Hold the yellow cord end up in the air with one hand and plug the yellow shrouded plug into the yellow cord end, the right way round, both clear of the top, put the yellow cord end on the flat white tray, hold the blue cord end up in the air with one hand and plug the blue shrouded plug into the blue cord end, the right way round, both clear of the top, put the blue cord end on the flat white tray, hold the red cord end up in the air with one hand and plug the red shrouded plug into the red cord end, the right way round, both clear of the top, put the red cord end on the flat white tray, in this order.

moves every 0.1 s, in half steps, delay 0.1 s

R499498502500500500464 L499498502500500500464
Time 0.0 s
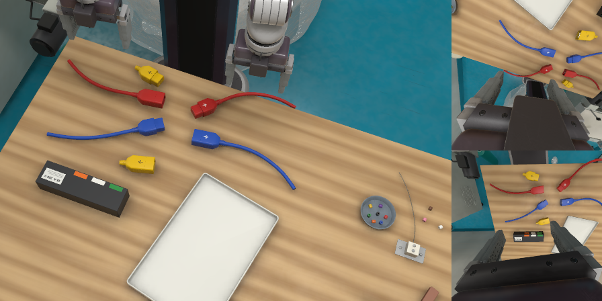C564 R452715412500600501598501482094e447611463 L528730398500600499402500518094e532616438

R500504504497498501500 L495502502500496500500
R501514510496492503500 L489506499500492500500
R503532520492484502500 L476514494500482500500
R503550529487476502500 L462522491500472500500
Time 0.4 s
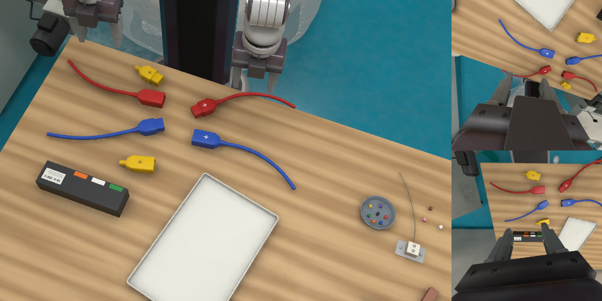C564 R452719414498600498599501489058e448612464 L526732397500600499401500511058e530617436

R503560531485470503500 L454526489500466500500
R506562535485466503500 L449528489498464499500
R509560534485464503500 L449530486498462499500
R509558534484464500500 L449532486499462502500
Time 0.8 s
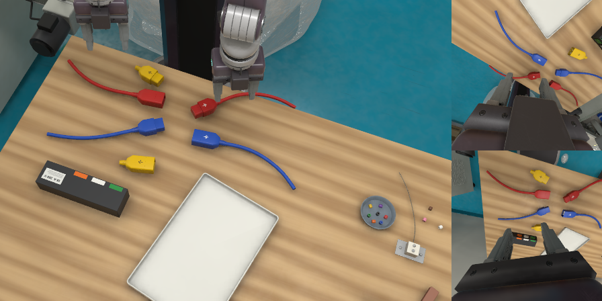C564 R453732420498599487599504513058e449615463 L515739394501600500401501484058e523623431

R511556533485466499500 L449532486499462502500
R514552533486466497500 L449530486499462502500
R516552534487464495500 L448530488499462502500
R517550532486464492500e500536475 L449530486497462501500
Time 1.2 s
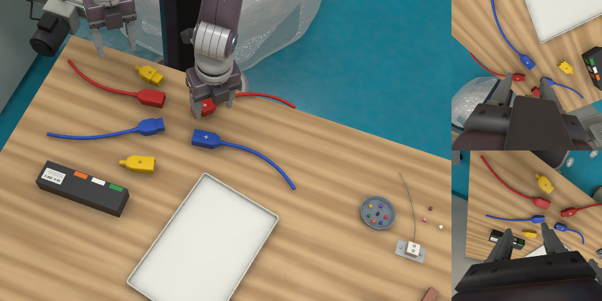C564 R456745427506597477592504539058e450622462 L504746390500600500410500456058e516630426

R517550532486464492500e497540464 L449530486498462499500
R515552531489464492500 L449532486499462502500
R513552530490466490500 L449532486499462502500
R515550531488466489500 L449530486499462502500
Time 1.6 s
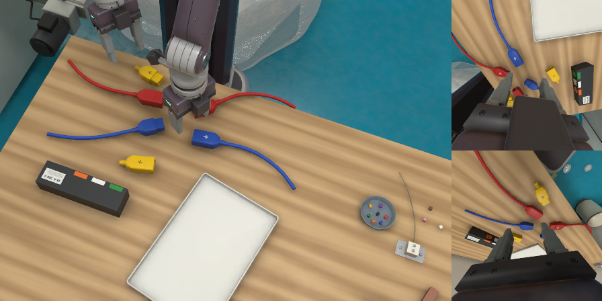C564 R460756433519594472579502561058e448632454 L493753387501600500427501432058e509639423

R512552532489466487500 L449530486499462502500
R512554532489466487500 L449530486499462502500
R512550529491468486500 L449530486497462501500
R510544524493472487500 L449530486498462499500
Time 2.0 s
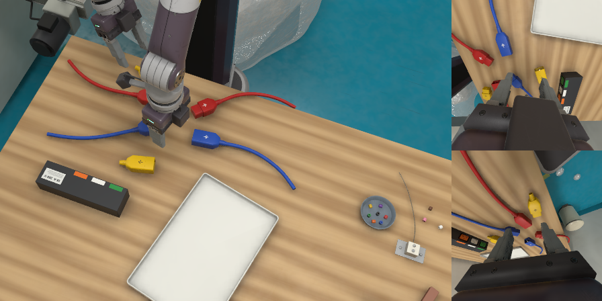C564 R463767440536589472561501579058e442647448 L481760383500600500449500414058e502648421

R505530516495482493500 L450530487500462500500
R501514510497492496500 L450532487499462502500
R502504505 L450530487499462502500
R503500504500498500500 L453528486497464501500
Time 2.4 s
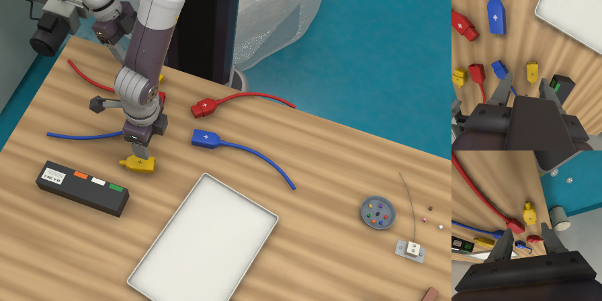C564 R464772442542587473554500584058e438653446 L470767380501600501476501403058e495659420

L463522489497472501500
L474514493499482502500
L486508497499490502500
hold
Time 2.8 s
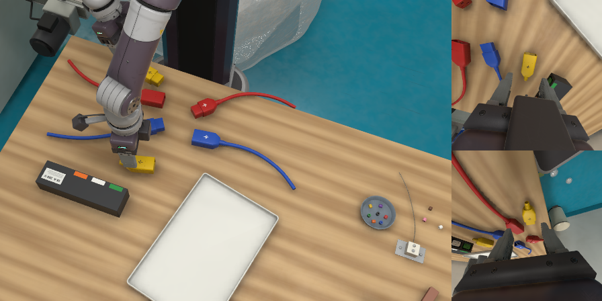C564 R464772442542587473554500584058e438653446 L464771378501600501491501400058e492666419

hold
hold
L502498501
hold
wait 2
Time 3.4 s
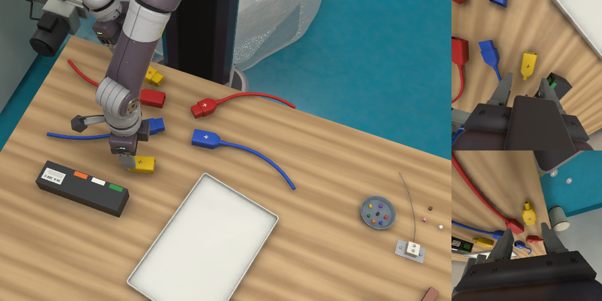C564 R464772442542587473554500584058e438653446 L464771378500600500492500400058e492666419

hold
hold
R503498504 L503496504
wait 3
R504506502 L504504500
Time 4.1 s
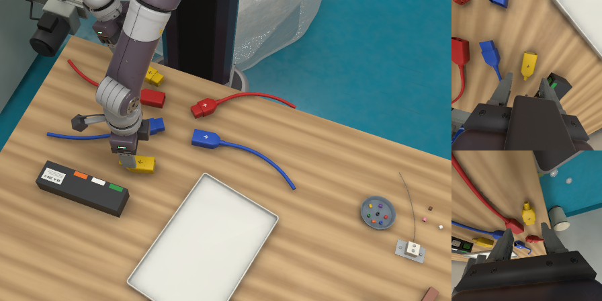C564 R464771442542587473554500584058e438653446 L464771378500600500492500400058e492665420

R508514502500502500500e510516503 L506514501e499506497
R514528503 L506526501
R519538503 L507534499
R517542502 L504538500499498502500
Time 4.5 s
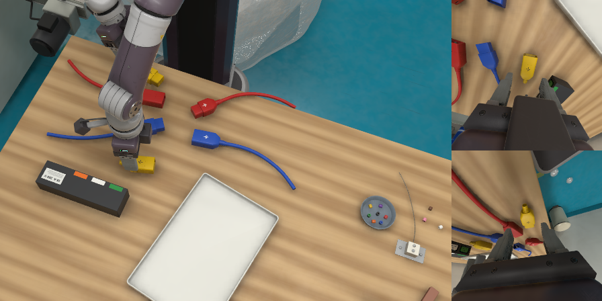C564 R467778443542587473554500584058e442659445 L465777378500600500492500400058e492669418

R513540500500502500500 L502538501
R509534500 L502538501
R505526498 L502536501
R503516499 L501530503
